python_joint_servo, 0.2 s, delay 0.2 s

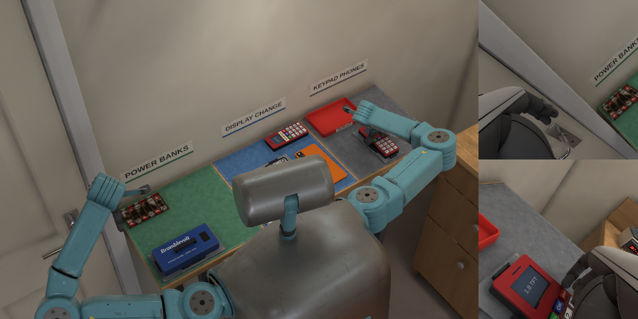R joints 87 84 -93 93 50 -80 109, 428 -627 24, 7 0 -100, 0 -100 0, 34, tips 16 14 109, 15 80 110, 6 45 64. L joints 121 69 -67 123 91 -101 52, 413 299 324, 0 0 -100, -100 0 0, 96, tips 15 12 123, 21 -106 124, 4 -106 125. Torso joints 285. Base. Camera -582 491 1551, 58 -33 -74, -53 -84 -4
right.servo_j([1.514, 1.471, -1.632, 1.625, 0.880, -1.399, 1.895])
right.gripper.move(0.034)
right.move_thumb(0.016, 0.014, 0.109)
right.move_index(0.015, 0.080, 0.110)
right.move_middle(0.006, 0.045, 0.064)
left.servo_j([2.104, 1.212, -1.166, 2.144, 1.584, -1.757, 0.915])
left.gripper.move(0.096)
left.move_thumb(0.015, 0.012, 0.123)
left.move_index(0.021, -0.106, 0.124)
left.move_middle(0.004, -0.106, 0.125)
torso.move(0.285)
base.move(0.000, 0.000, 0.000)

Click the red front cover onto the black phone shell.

right.servo_j([1.503, 1.467, -1.636, 1.619, 0.878, -1.387, 1.905])
right.gripper.move(0.019)
right.move_thumb(0.015, 0.023, 0.107)
right.move_index(0.016, 0.071, 0.107)
right.move_middle(0.006, 0.045, 0.063)
